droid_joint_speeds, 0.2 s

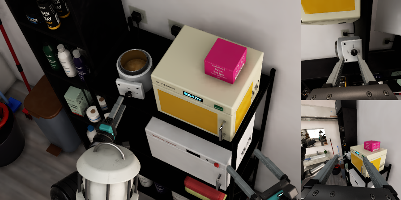R joints 33 50 2 116 -56 68 -24, 374 -117 327, 22 97 -7, 96 -23 -16, 80. L joints -25 8 29 125 6 -20 102, 381 416 56, 92 39 -6, -5 -2 -100, 42. Torso joints 480. Camera -64 -382 1445, 32 44 -84, 68 -72 -12

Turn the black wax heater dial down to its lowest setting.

[0.00, 0.00, 0.00, 0.00, 0.00, 0.00, 0.00, 0.00, 0.11, -0.30, -0.07, -0.15, -0.44, 0.31, -0.32, 0.48, 0.000]
